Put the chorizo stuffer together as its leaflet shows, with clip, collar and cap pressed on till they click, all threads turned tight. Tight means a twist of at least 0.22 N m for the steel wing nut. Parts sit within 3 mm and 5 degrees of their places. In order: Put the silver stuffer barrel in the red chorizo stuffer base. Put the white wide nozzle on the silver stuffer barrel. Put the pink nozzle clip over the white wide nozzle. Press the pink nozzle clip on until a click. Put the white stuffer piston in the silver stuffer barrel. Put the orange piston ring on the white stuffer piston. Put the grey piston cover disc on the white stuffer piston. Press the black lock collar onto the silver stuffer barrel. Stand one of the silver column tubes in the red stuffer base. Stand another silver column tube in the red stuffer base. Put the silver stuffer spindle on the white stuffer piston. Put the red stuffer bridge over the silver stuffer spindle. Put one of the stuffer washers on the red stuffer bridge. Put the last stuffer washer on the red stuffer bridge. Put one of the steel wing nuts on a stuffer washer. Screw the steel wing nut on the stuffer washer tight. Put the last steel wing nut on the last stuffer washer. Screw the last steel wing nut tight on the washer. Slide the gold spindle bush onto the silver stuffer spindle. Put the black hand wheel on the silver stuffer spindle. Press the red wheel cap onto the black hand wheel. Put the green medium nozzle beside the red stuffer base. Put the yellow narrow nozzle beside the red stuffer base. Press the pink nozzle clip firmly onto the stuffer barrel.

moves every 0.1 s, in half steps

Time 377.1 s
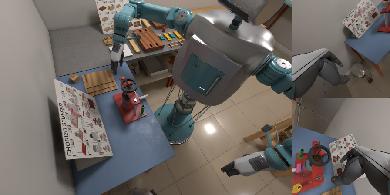C556 R474636386498600501470500405035t515512624i516581626m506544574e493600477 L589634266500600500594500534019t515477624i516430625m506456574e683592289

R544550562501476516500
R553558571502470519500
R559566572502468519500
R561570564501466521500
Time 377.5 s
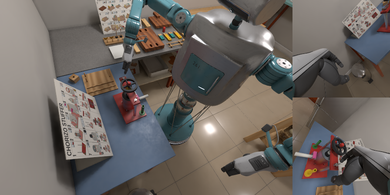C556 R483647398485599501488499401035t515512624i516581626m506544574e504584491 L589634267500600500594500534019t515477624i516430625m506456574e683592289

R563578540500460524500
R564586510499456526500
R556586471497458525500
R543578441495460524500
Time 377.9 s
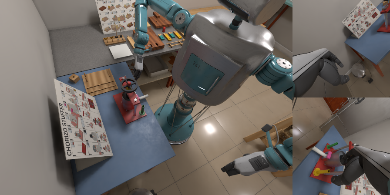C556 R496666399467594491521498402035t515512624i516581626m506544574e505585492 L589634267500600500594500534019t515477624i516430625m506456574e683592289

R534570423494464522500
R528566416495468520500
R524556421494472517500
R520546434495478515500
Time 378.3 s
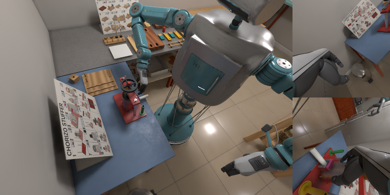C556 R501679382457588479543499410035t515512624i516581626m506544574e497608480 L589634267500600499594500534019t515477624i516430625m506456574e683592289

R512536459498486510500
R507528481498492504500e494524480
R503518495
R501512498
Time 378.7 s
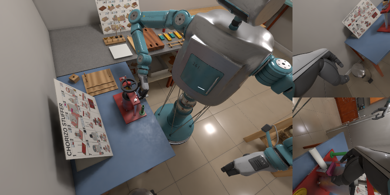C556 R503684378456586476547500412035t515512624i516581626m506544574e496615475 L589634267500600500594500534019t515477624i516430625m506456574e683592289

R500506500
hold
hold
R499516502502500501500
